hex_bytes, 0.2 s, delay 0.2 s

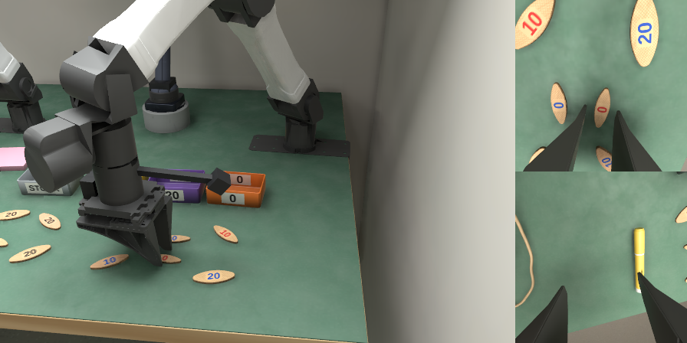R -567 322 600, 6 100 -1, 98 -6 -20, 75. L -139 425 492, 1 100 -1, -23 0 -97, 31. Camera 440, -1 52 86, 100 1 0

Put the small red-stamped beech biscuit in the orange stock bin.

8008008008008008000008047F680080F8087FCC44
